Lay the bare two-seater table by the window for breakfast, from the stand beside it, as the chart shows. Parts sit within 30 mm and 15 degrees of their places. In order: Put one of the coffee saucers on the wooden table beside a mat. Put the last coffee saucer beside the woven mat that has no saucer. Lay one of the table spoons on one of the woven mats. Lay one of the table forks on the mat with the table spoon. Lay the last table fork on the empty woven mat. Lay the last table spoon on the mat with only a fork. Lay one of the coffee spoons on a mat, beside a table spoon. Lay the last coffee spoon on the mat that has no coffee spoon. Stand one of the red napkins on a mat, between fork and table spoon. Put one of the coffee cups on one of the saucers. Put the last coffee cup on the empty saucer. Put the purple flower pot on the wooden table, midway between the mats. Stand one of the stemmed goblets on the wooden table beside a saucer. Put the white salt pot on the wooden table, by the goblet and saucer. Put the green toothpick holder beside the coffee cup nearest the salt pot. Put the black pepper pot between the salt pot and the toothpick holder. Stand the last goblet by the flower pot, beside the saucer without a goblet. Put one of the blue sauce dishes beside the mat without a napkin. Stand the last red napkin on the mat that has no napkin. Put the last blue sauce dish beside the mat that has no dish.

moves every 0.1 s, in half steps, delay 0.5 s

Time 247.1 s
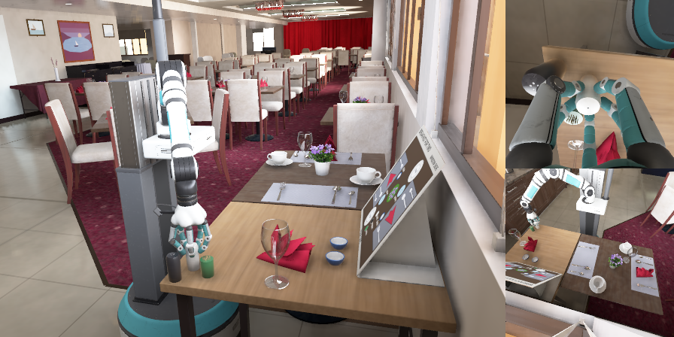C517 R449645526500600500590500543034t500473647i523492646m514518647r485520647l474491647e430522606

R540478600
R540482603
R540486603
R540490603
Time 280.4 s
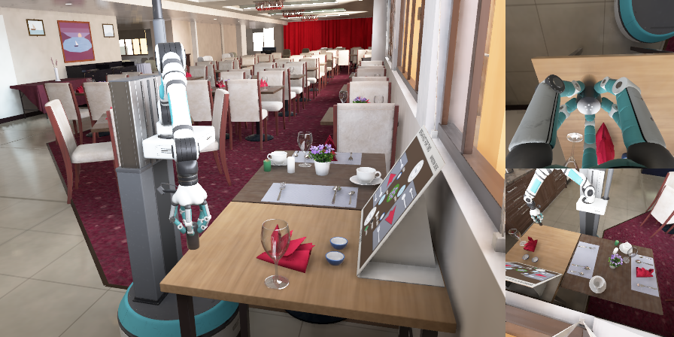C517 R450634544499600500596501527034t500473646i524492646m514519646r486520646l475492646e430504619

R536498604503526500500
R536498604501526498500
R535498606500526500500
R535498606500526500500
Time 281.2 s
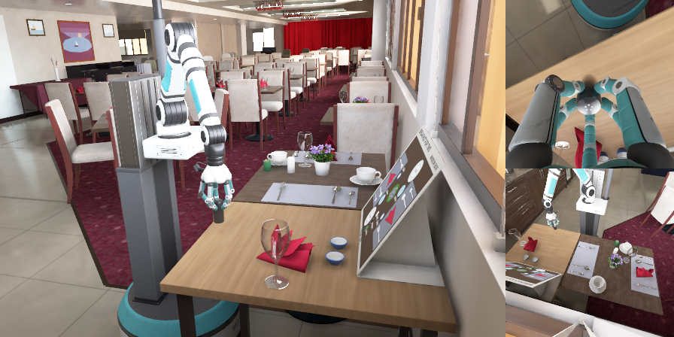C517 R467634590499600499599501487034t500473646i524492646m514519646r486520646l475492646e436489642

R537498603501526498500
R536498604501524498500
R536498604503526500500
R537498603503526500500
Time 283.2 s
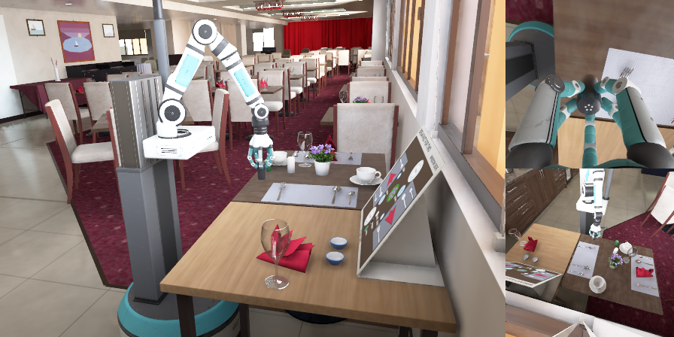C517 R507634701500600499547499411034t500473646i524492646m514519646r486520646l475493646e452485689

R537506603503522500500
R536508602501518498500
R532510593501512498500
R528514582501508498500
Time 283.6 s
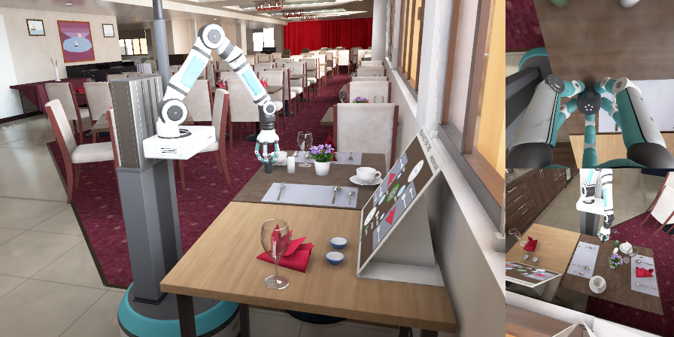C517 R517634727500600499526499403034t500473646i524492646m514519646r486520646l475493646e458492702

R521524563
R513530544
R507530523
R501526506
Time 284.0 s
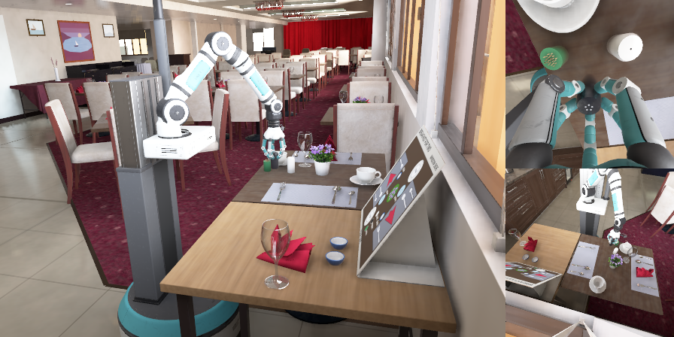C517 R524636746500600500513500401034t500473646i524492646m514519646r486520646l475493646e463498710

R497514497
hold
R498498499t500511495i486506493r508486492
hold
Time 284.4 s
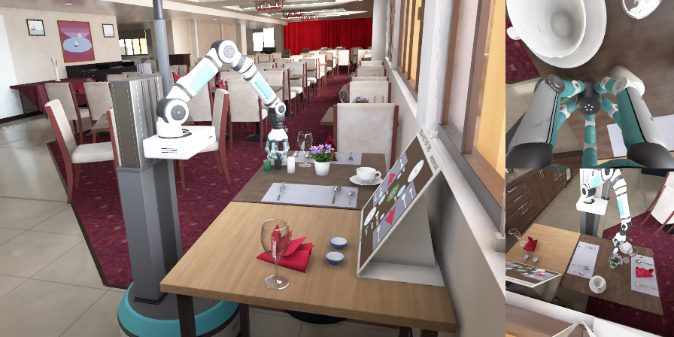C517 R528642759500600500511500401034t500473646i524492646m514519646r486520646l475493646e468506718

hold
R498496499
R498496496
hold
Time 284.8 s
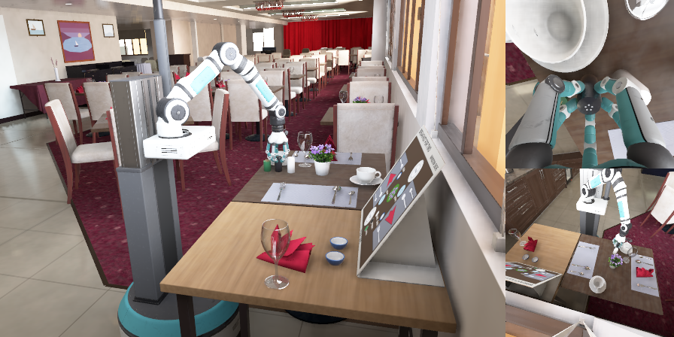C517 R528645759500600500511500401034t500473646i524492646m514519646r486520646l475493646e469509720

R497496497
hold
hold
hold
Rt500506497i493503497m496495497r504493496l507502497
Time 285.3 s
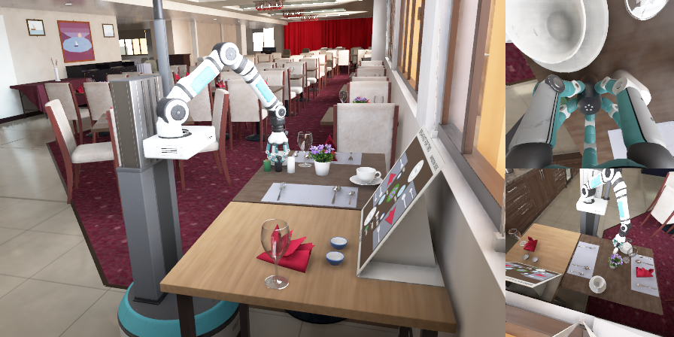C517 R529645759500600500511500401034t500473646i524493646m514519646r486520646l475493646e469509720

Rt500499500i499500500m500499500r500499500l501500500
Ri501500500m500501500r500501500l499500500
Rm501500500
Rt500499500i501500500m501501500r500501500l499500500
Rr499500500
Rt500495499i505498499m503504499r497504499l495498499
Rt500494500i507497500m505507500r495506500l494498500
Rr495506500l495498500
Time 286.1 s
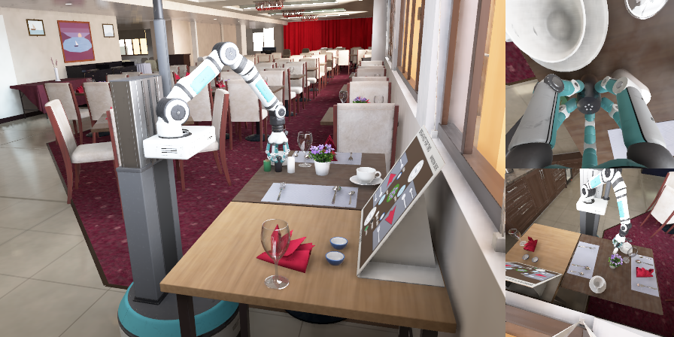C517 R528645759500600500511500401038t500471646i526492647m515521646r485521647l473492647e469508720

Rt500498501
Rl499499500
hold
hold
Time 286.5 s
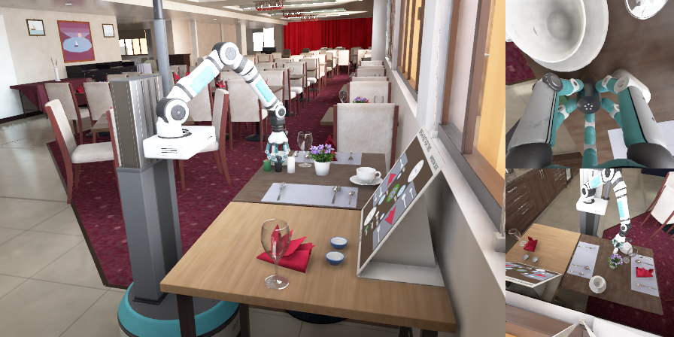C517 R528645759500600500511500401043t500468646i528492646m517523646r484523646l471491646e469508720

R498476496t500497500i503499500m502503500r498503500l496498500
R498454490t500493500i507498500m504506500r496506500l493497500
R495438468t500490500i510497500m506508500r494508500l490497500
R493436442500502500500t500489500i511496500m507509500r493509500l489497500
R492442418501502498500t500489500i511496500m507510500r493510500l489496500
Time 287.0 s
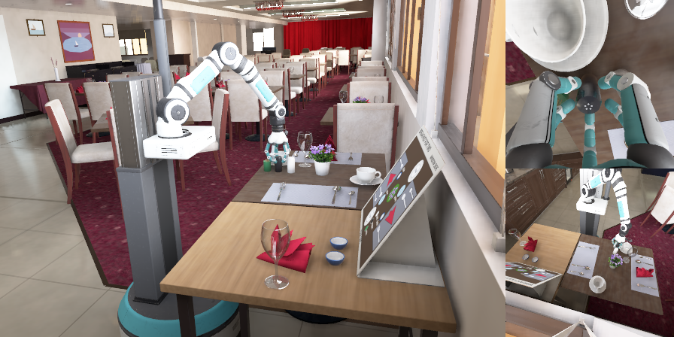C517 R528645759500600500511500401054t500465647i533489647m521528647r480528647l467490646e469508720

R489452403501502498500t500489500i511496500m507510500r493510500l489496500
R488460395501502498500t500489500i511496500m507510500r493510500l489496500
R488466392500502497500t500489500i512496500m507510500r493510500l488496500
R488472392500504497500t500488500i512496500m507510500r493510500l488496500
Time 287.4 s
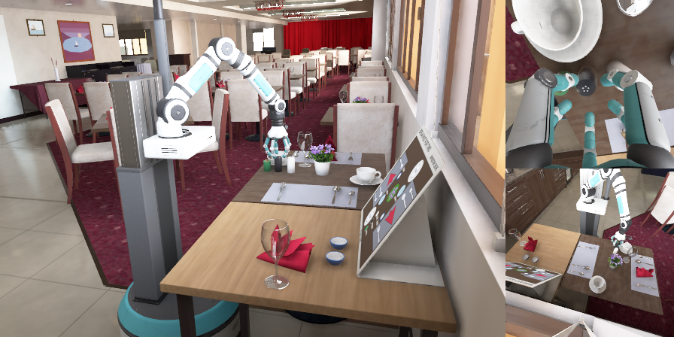C517 R528635754500600500511500401069t500457647i540487647m525534647r475534647l460487646e466503716

R488478392499504494500t500492500
R489480390
R489480390498502496500
R487482389498504496500
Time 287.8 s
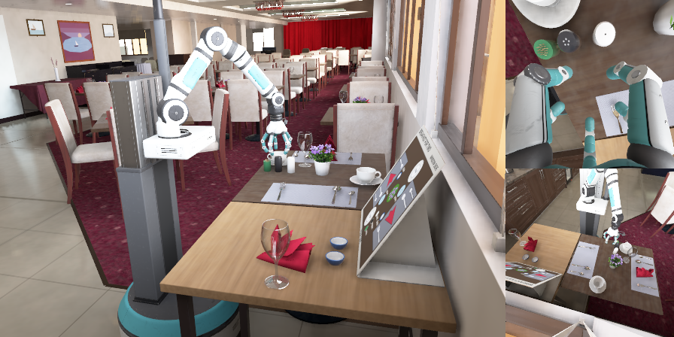C517 R526625730502600502509502400100t500442647i555482647m534547647r466547647l445482646e457491701

R487484389498504496500
R489484387497504495500
R490484389497504495500
R489484390495504496500
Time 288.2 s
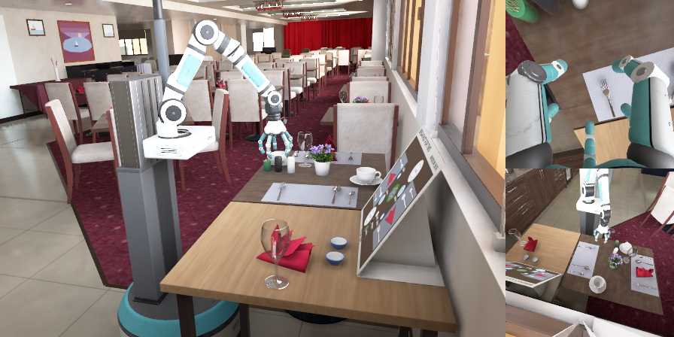C517 R524620707506600502507502400116t500434647i563479647m539553647r461553647l437479646e450485690

R489484390495504496500
R487484389495502496500
R487484389495502496500
R489484390494504498500
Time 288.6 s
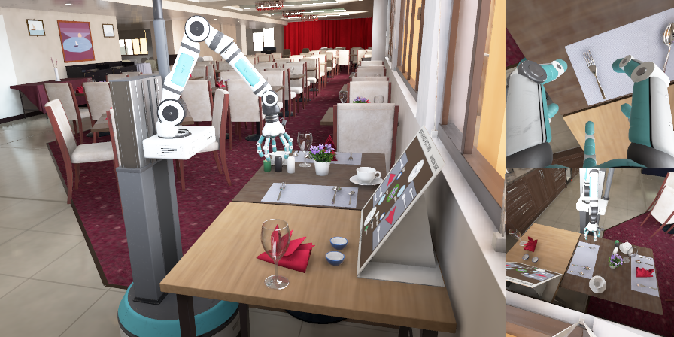C517 R522618685509600501504501400116t500434647i563479647m539554647r461554647l437479646e446482683

R490482389493504496500
R490484389493504496500
R490484389494504498500
R490484389494504498500
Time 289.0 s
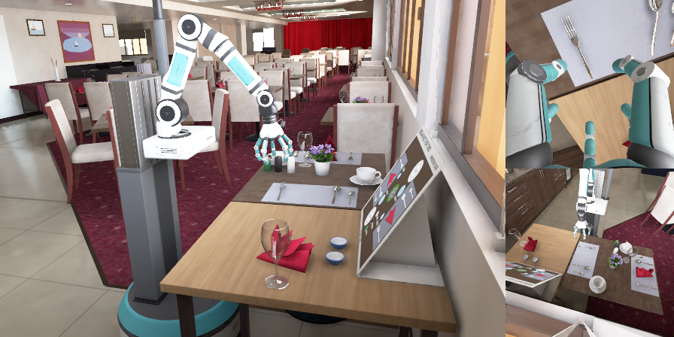C517 R519614658512599499502498400116t500434647i563479647m539554647r461554647l437479646e440481675

R489484390494504498500
R489484390493504499500
R489484390491504498500
R489484390491504498500
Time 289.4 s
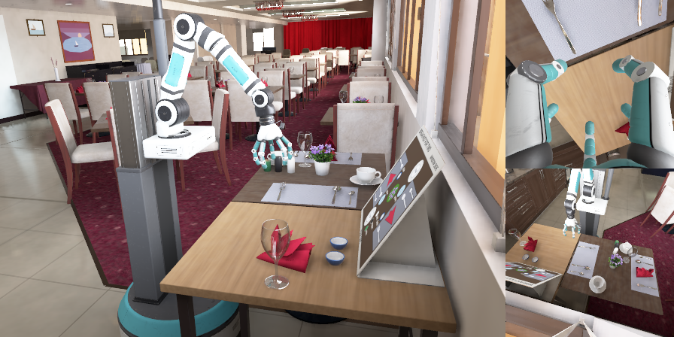C517 R518611637514599495499495400116t500434647i563479647m539554647r461554647l437479646e439481671

R489482390493504499500
R489484390493504499500
R489484390494504498500
R489484390494504498500
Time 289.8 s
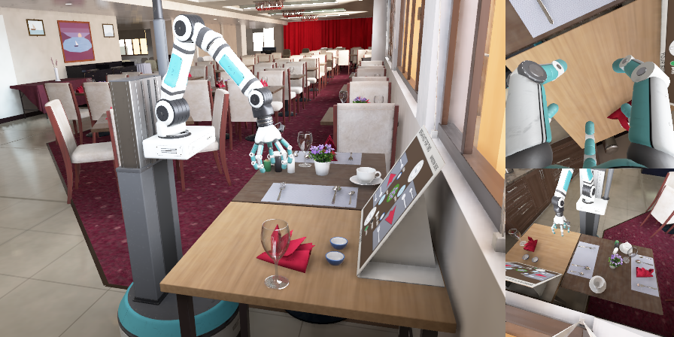C517 R515608610515598490496491401116t500434647i563479647m539554647r461554647l437479646e440483662

R489484390493504499500
R489484390493504499500
R489484393493504499500
R489486393493504499500
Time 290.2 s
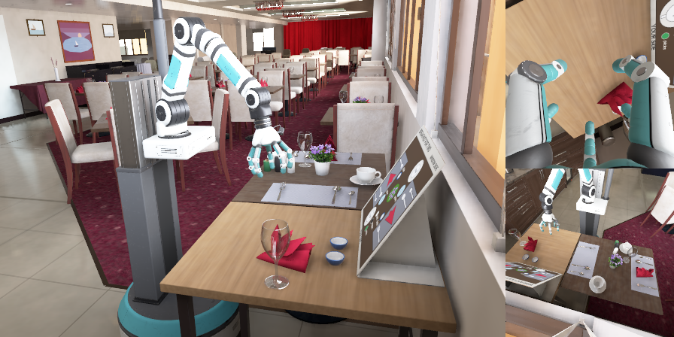C517 R514605589516598486494487401116t500434647i563479647m539554647r461554647l437479646e441485656

R490486392493504499500
R489488390493504499500
R490492392
R490496392496504499500
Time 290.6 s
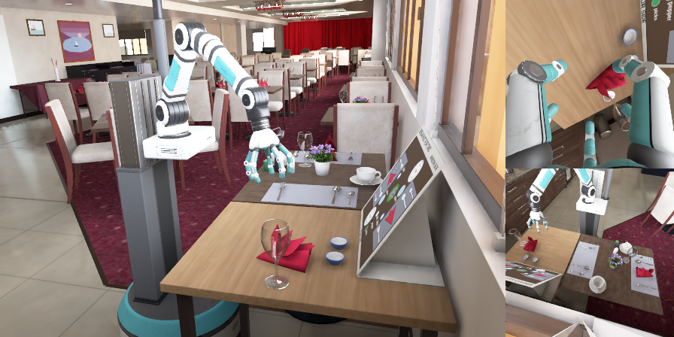C517 R511601562516597481490483402116t500434647i563479647m539554647r461554647l437479646e444491643

R492500393493504499500
R494506397
R496516407494502501500
R499526432
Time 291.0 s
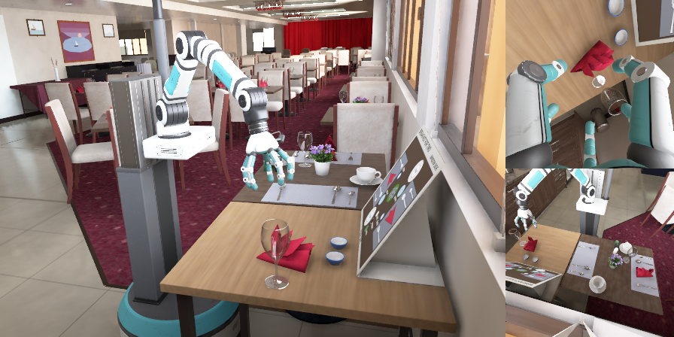C517 R509599538516596477488479403116t500434647i563479647m539554647r461554647l437479646e446501630

R503528458
R502516481
hold
R497496503
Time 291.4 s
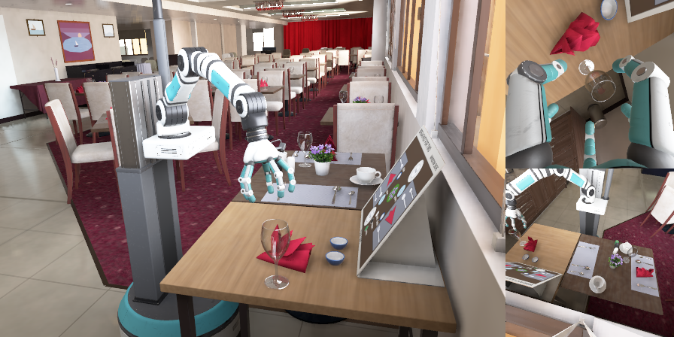C517 R508601515515596474486476404116t500434647i563479647m539554647r461554647l437479646e449517617

hold
hold
hold
hold
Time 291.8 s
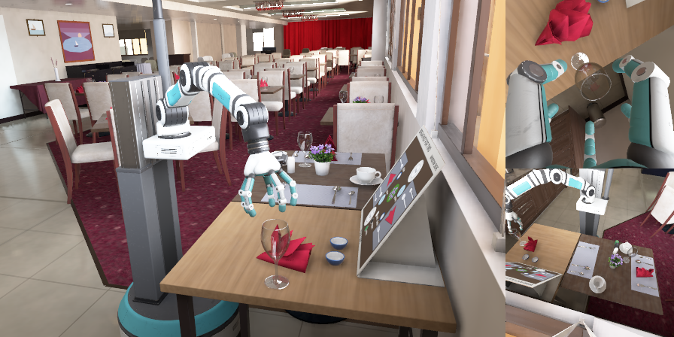C517 R509605509515595474486476404116t500434647i563479647m539554647r461554647l437479646e450524613

hold
R501496506
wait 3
R501516496
R503538490
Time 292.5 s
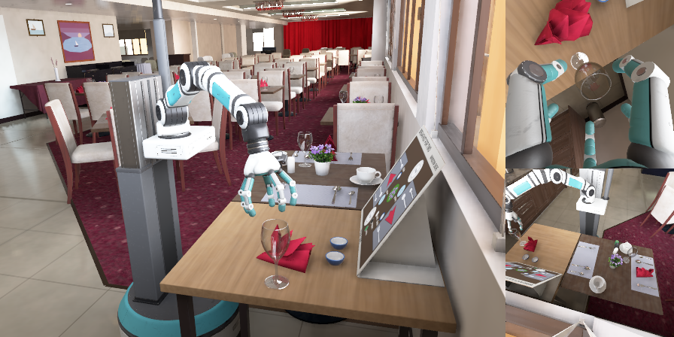C517 R508605509515595473486475404116t500434647i563479647m539554647r461554647l437479646e450524613

R508560484
R511568480
R508566484
R507554485498498499500
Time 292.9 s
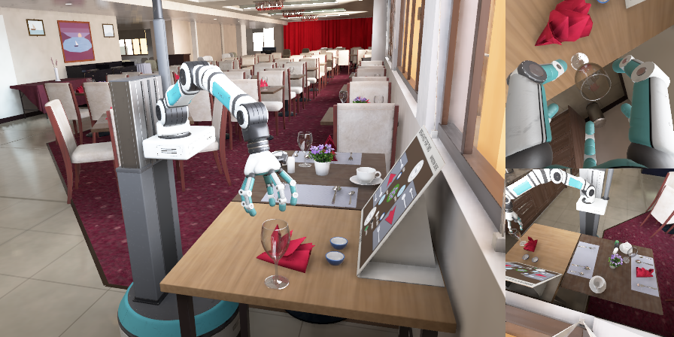C517 R509605509515595473486475404116t500434647i563479647m539554647r461554647l437479646e450523613

R506540489
R502530494
R501514498
hold
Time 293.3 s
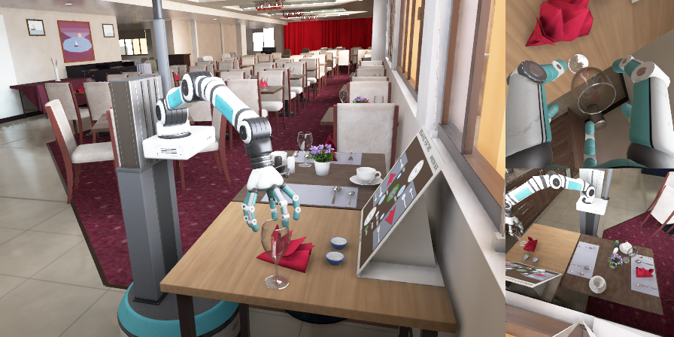C517 R511619505515595474486476404116t500434647i563479647m539554647r461554647l437479646e453537608

hold
hold
hold
Rt500505500i497501500m498497500r502497500l504501500
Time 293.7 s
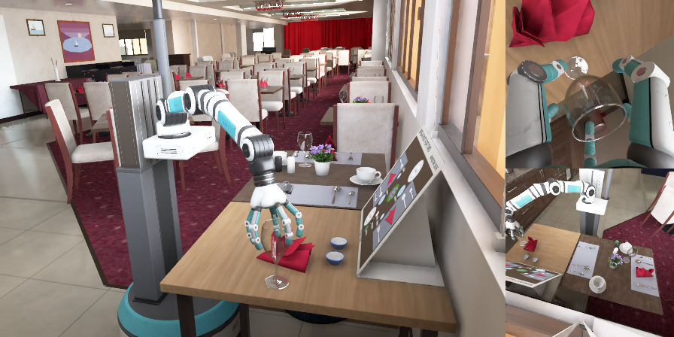C517 R512628503515595473487475404116t500434647i563479647m539554647r461554647l437479646e454544606

Rt500507500i496502500m497496500r503496500l505502500
Rt500506500l505502500
Rt500502500i496502500m497496500r503496500l505502500
Ri495501500m497496500r503496500l505502500
Rm497496500r503496500l505502500
Rt500503500i495501500m497496500r503496500l505502500
Rt500504500i495502500m497496500r503496500l505501500
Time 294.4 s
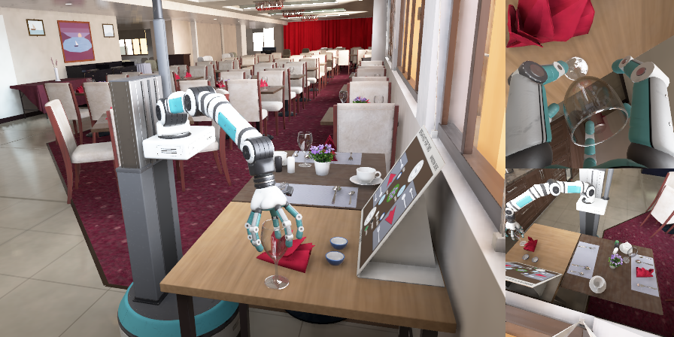C517 R512628502515595473486475404109t500439647i560480647m537551647r463551647l440480646e454545606

Rt500504500m497496500r503496500l505501500
Rt500505500i495502500m497496500r503496500l505501500
Rt500505500i495501500m497496500r503496500l505502500
Rt500505500i495501500m497496500r503496500l505502500
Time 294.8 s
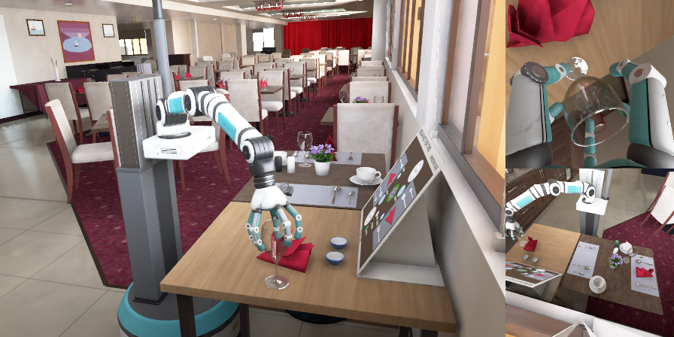C517 R512628502515595473486475404101t500440647i556482647m534547647r466547647l446483646e454545606

Rt500505500i495502500m497496500r503496500l505502500
Rt500505500i495502500m497496500r503496500l505502500
Rt500505500i495502500m497496500r503496500l505501500
Rt500506500i495502500m500499500r503495500l505501500
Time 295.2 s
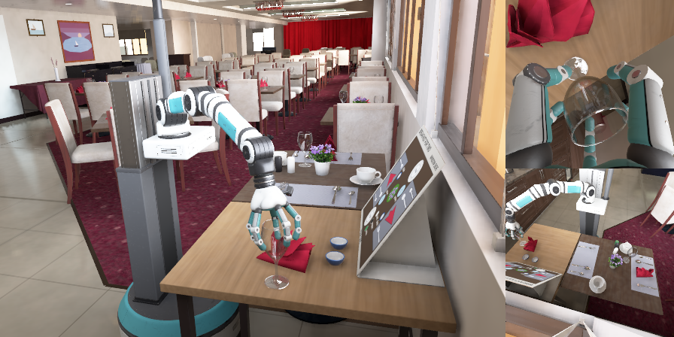C517 R512628502515595473486475404092t500444647i552483647m531543647r469543647l451484646e454545606

Rt500506500i495502500r500500499l499500500
Rt500506500i499500500m500501500l499500500
Rt500502499i496501499m497497499r503496499l504502499
Rt500505498i491502497m493491497r508489497l511504497
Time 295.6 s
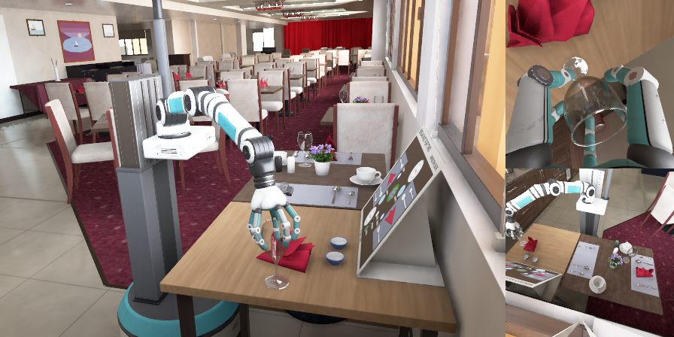C517 R512628502515595473486475404080t500452647i545485647m528539647r472538647l457486647e454545606

Rt500509497i485505496m490485496r512484496l516505496
Rt500511497i484505495m489485496r511484495l516506496
Rt500511497i484506495r511485495
Rm490487496r510486495
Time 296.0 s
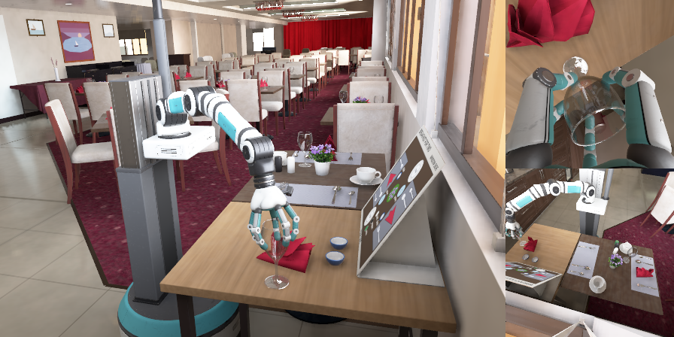C517 R512628502515595473486475404076t500457647i542487647m528538647r473538646l457486647e454545606

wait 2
R499476502
R497452503
R499422507
R501402511
R508392519500498500500
R510394529500496500500
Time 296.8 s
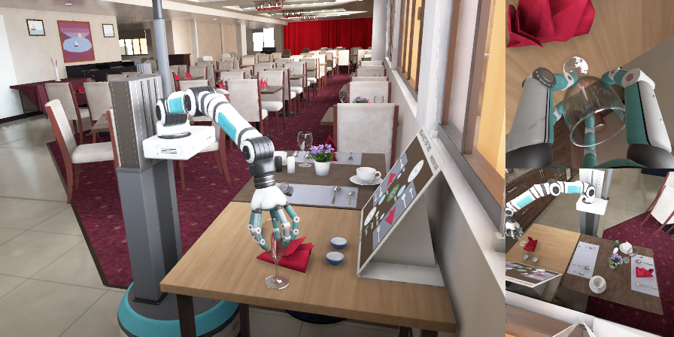C517 R512628502515595473486475404073t500457646i541486646m527536646r474536646l459486646e454545606

R514400543500496500500
R518406556500494500500
R526420570500492500500
R528436580500490500500
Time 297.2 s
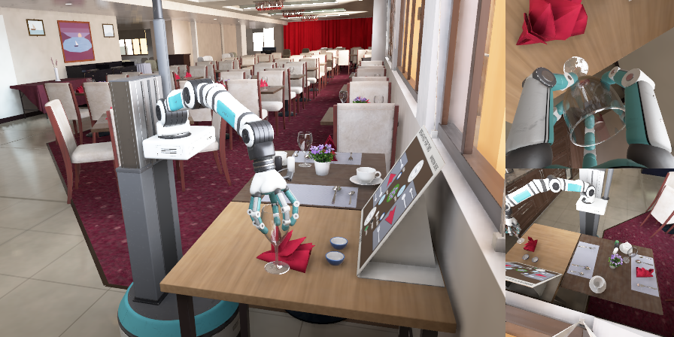C517 R512614503515595473486475404073t500457646i541486646m527536646r474536646l459486647e453537608

R532454591502488501500i485507496l515507496
R536468599502486501500
R537484603500486500500
R537494603500486500500
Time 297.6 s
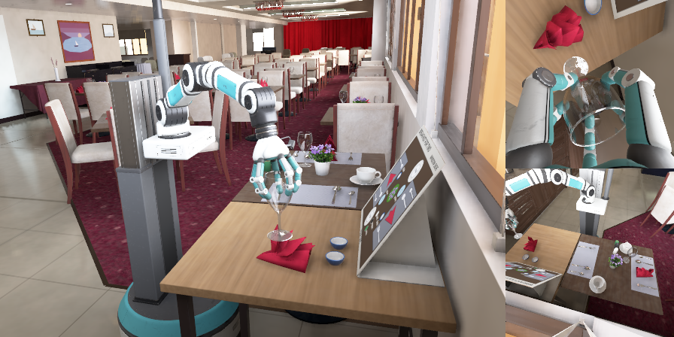C517 R517591513517595473491475404073t500457646i541486646m527536646r474536646l459486647e452518618

R537504603502486501500
R537510603503484500500
R537514600501484498500
R536516599500484500500
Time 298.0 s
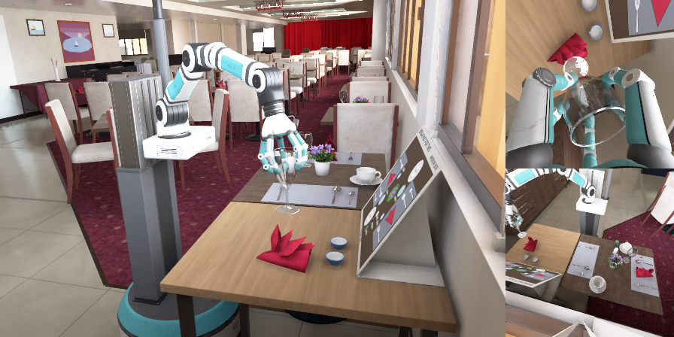C517 R523583530518595475498475403073t500457646i541486646m527536646r474536646l459486647e452507627

R536518602500482500500i485507495r511487496l515508495
R536518602500482500500
R537518600503482500500
R537518597503482500500
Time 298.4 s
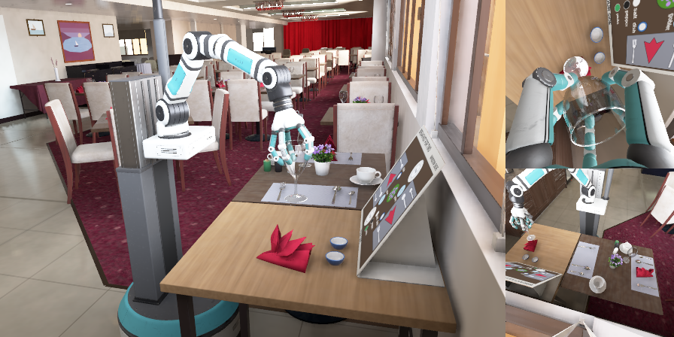C517 R532584552521595477509475404073t500457646i541486646m527536646r474536646l459486647e452498639

R536518599500482500500
R537518600500482500500
R537518600501482498500
R536518599501482498500
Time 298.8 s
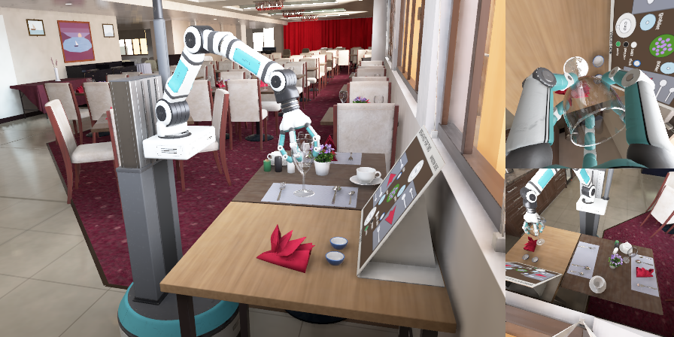C517 R541589577524595480523474406073t500457646i541487646m527536646r474536647l459487647e452492650

R536518599500480500500
R536518599500480500500
R536518599503480500500
R536518599503480500500
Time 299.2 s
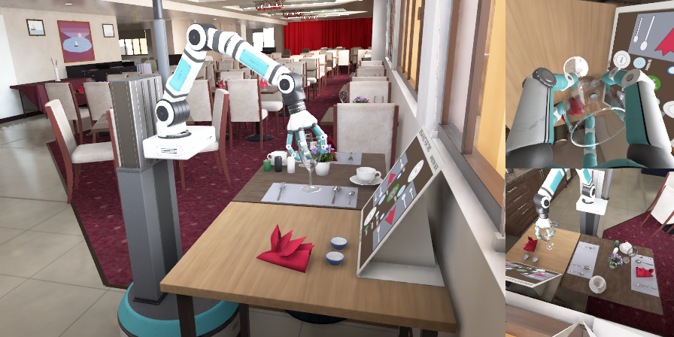C517 R550594599526595484535475410073t500457646i541487646m527536646r474536647l459487647e455491657

R537518597500482500500
R537518597500482500500
R536518599501480498500i486508496r511485495
R536518599501480498500
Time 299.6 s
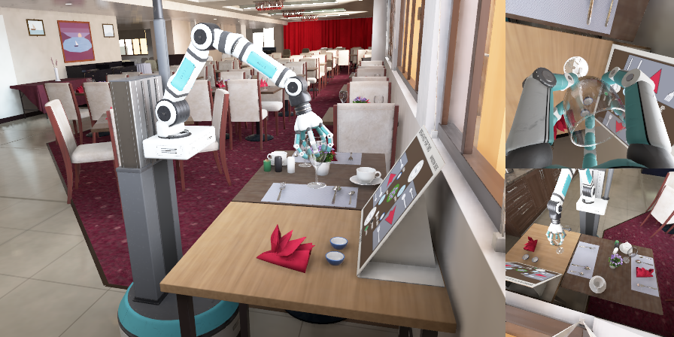C517 R558598618528595487546474415073t500457646i541487646m527536646r474536647l459487647e457491662

R537518597501482498500
R537518597501482498500
R535520596500482500500
R535518596500482500500
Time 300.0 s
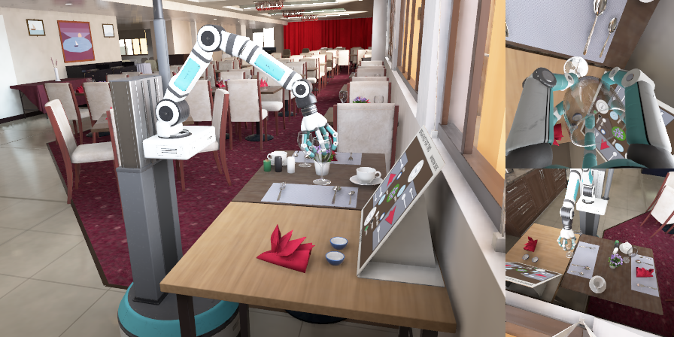C517 R567603642529595492559475424073t500457646i541487646m527536646r474536647l459487647e463493670

R535520596503482500500r510486496
R535522596501482498500
R535526596501484498500
R535528593501484498500r511485495
